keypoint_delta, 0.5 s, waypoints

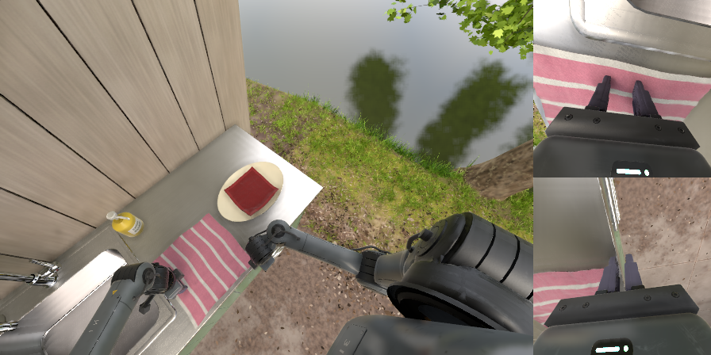R -22 880 132, 0 100 0, 74 0 -67, 15. L -332 903 51, 0 100 0, -73 0 69, 40. Base. Camera 916, 0 87 50, 100 0 0

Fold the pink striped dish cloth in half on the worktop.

R450464557487500514514500486 L501502499498500499500500500 B500499500
